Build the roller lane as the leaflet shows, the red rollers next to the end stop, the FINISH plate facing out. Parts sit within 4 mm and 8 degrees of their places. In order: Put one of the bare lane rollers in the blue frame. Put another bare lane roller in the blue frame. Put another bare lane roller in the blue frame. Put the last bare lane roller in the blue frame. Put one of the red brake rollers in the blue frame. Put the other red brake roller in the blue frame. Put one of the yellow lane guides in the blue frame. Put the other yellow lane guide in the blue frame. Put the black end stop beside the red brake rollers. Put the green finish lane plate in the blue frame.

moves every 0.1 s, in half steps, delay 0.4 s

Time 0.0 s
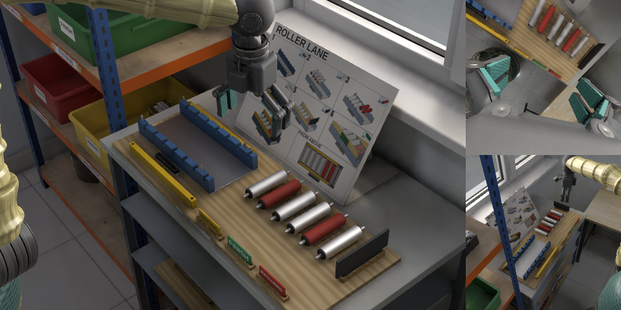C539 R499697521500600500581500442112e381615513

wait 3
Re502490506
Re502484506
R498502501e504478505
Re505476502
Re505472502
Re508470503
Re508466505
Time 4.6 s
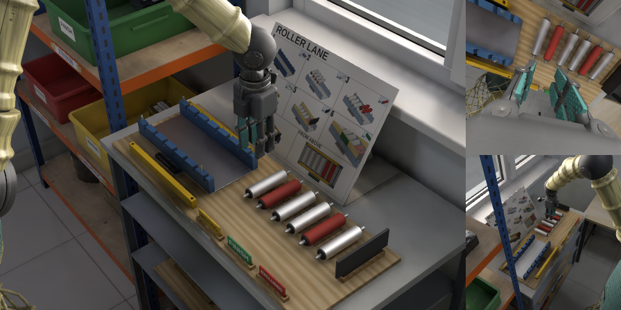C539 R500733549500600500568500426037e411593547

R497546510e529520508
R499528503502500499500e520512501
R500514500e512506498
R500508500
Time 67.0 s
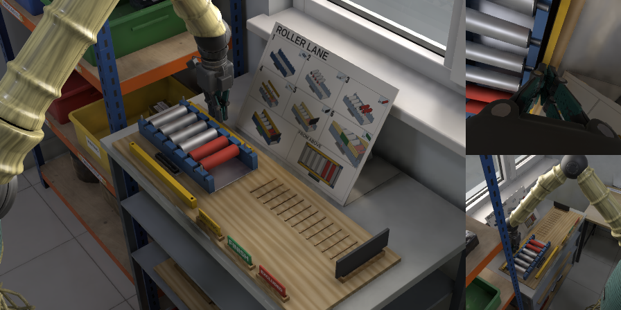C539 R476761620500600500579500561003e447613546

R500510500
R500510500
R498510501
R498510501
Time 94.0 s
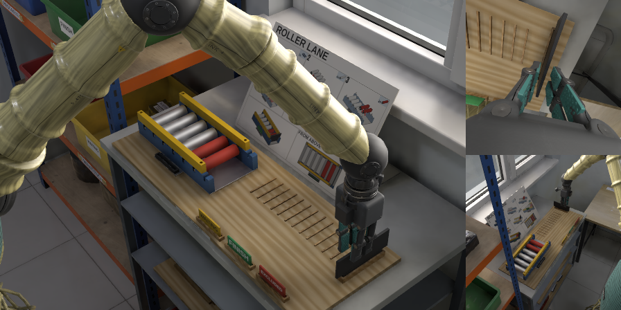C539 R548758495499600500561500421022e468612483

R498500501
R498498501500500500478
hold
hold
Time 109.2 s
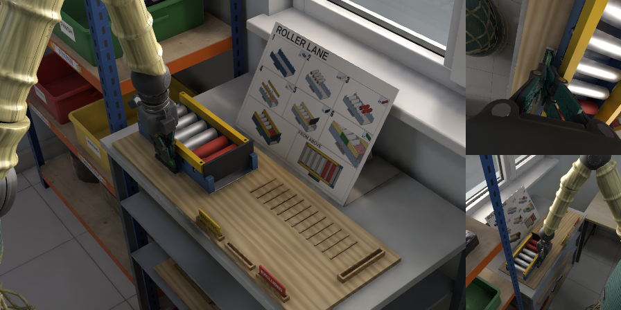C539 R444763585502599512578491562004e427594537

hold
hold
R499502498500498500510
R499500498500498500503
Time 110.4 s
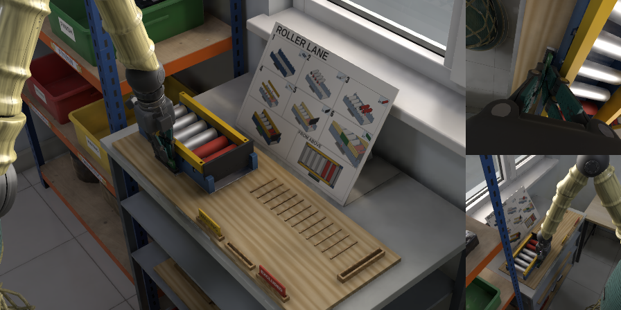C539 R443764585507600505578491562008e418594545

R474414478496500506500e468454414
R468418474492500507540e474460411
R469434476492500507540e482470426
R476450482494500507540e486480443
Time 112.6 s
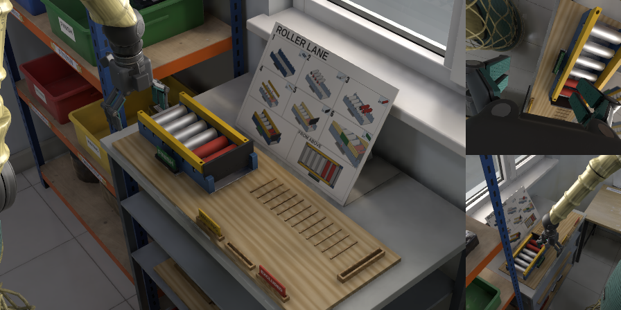C539 R432731577500600500578500562112e404577512

done
